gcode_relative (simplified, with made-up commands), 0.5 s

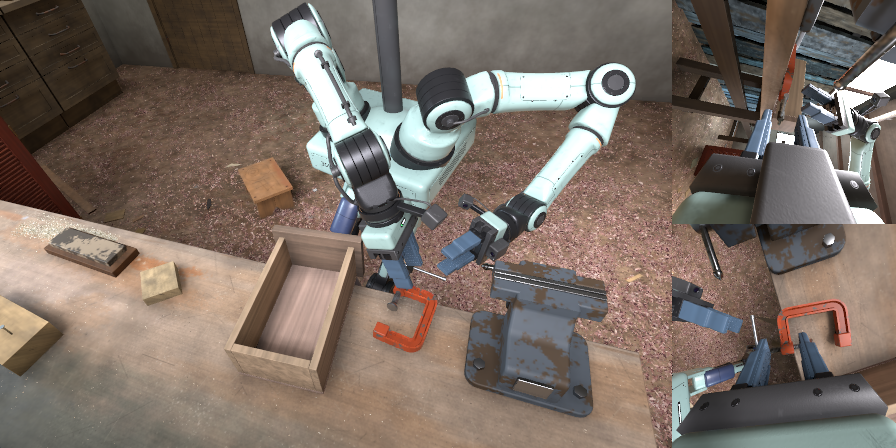R 309 303 67, -6 34 -94, 98 19 1, 41. L 204 333 7, 94 -33 4, -2 7 100, 35. Camera 672 488 589, -52 -48 -71, -61 79 -9

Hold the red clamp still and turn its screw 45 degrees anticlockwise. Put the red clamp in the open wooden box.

T1 G91 G1 X-2.2 Y12.3 Z-36.5 A0.0 B0.0 C0.0 S33.0
T2 G91 G1 X35.8 Y-13.7 Z1.2 A0.0 B0.0 C0.0 S22.3
